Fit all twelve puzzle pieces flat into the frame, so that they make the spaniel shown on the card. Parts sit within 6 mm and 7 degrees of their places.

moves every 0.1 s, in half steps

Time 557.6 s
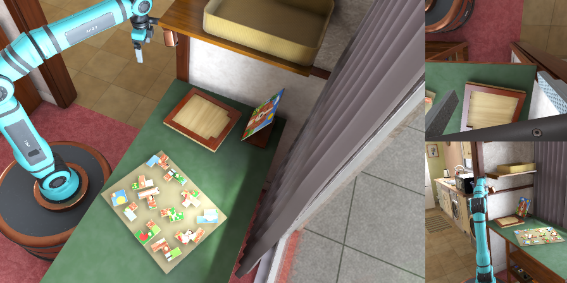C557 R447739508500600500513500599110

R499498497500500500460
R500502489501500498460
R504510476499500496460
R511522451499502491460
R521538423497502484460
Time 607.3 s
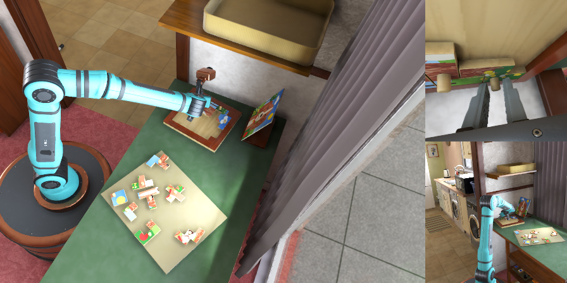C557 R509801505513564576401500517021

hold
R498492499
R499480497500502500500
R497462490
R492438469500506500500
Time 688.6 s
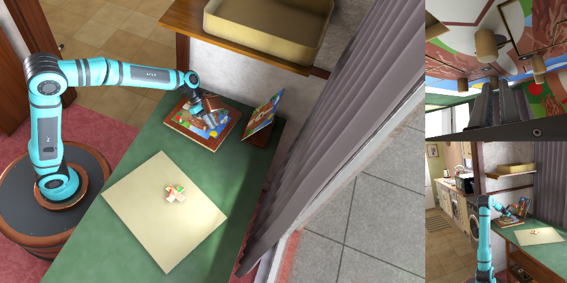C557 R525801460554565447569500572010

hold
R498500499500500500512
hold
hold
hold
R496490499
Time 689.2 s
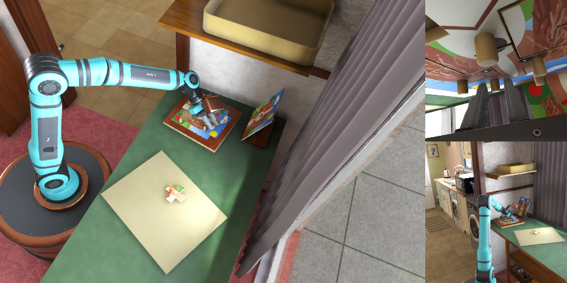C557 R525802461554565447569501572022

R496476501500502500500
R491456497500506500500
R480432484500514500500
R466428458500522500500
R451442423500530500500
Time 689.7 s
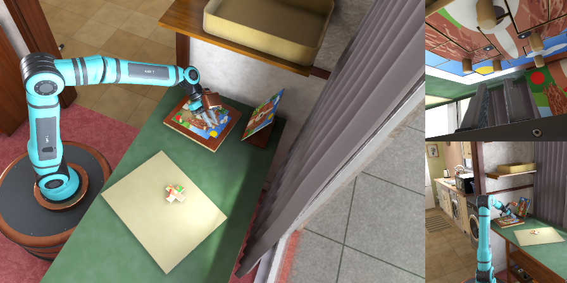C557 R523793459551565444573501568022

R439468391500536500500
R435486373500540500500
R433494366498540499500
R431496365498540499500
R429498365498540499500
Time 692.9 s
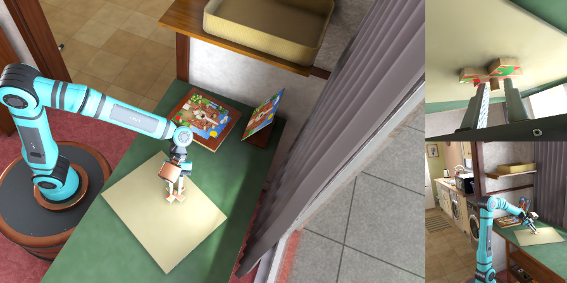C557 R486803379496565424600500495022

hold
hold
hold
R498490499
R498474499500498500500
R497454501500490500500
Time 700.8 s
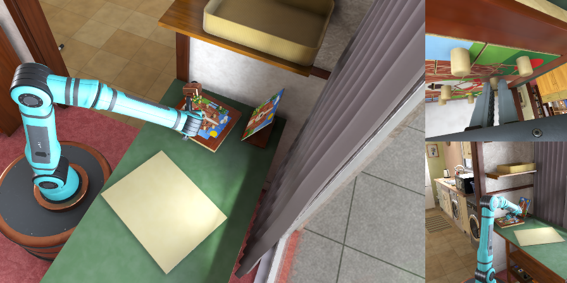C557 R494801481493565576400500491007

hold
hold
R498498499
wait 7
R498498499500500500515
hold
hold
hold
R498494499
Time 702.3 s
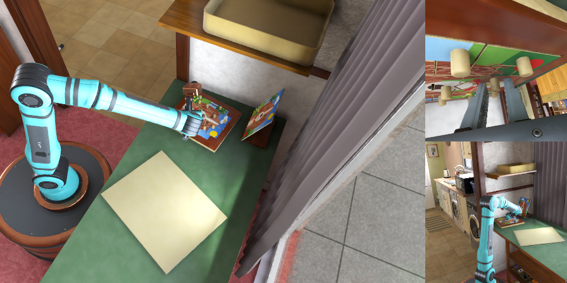C557 R494801482493565576400500491022

R499486497
R498474495
R495450490
R486428485
R463414478
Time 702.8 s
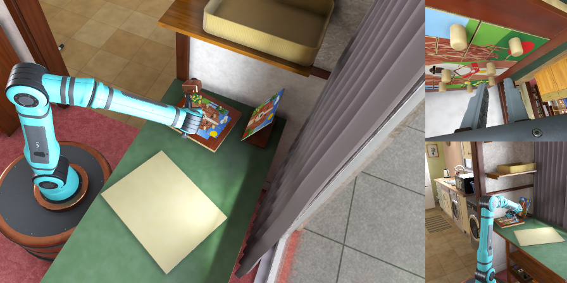C557 R493794480493565576400500491022

R437412474
R413416469
R401426467
R401436469
R408444472
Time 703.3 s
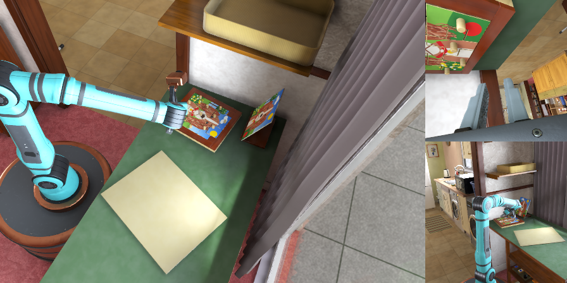C557 R479780475494565576400501491022

R427456478
R448468486
R469482491
hold
R492496497
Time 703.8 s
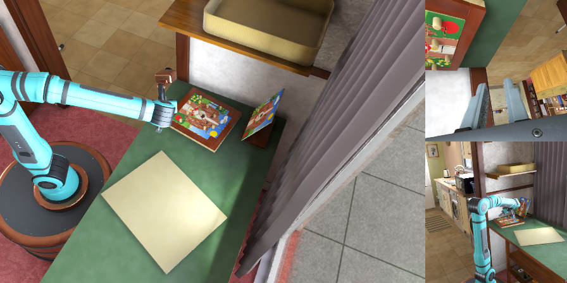C557 R468774472493565576400500491022

hold
hold
hold
hold
hold
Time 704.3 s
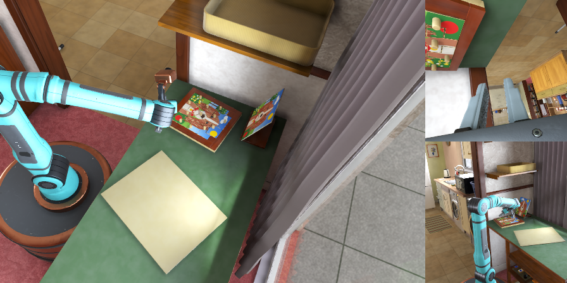C557 R468774472493565576400500491022

hold
hold
hold
hold
hold
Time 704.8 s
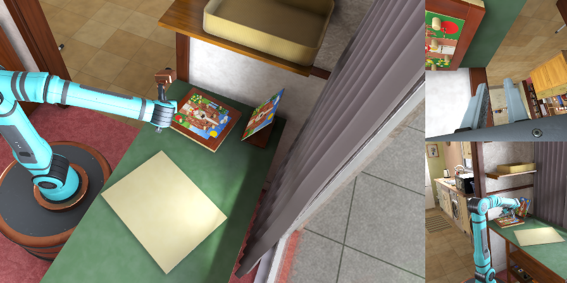C557 R468774472493565576400500491022

done
